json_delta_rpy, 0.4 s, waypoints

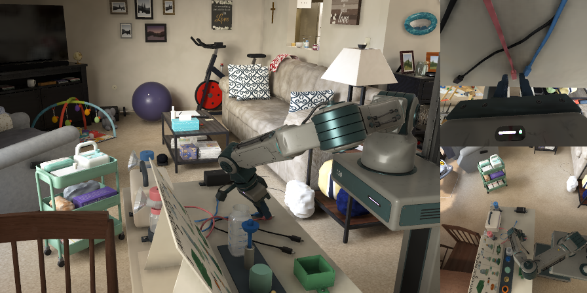R 410 -60 30, -48 -15 -87, 29 -96 0, 24. Base. Camera 753 1007 599, -18 -93 -31, -98 18 1

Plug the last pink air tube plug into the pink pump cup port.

{"arm": {"position": {"x": -0.9, "y": -0.2, "z": -14.3}, "rotation": {"roll": 0.0, "pitch": -0.1, "yaw": 0.0}}, "base": {"forward": -0.1, "left": 0.0, "turn_left": 0.0}}
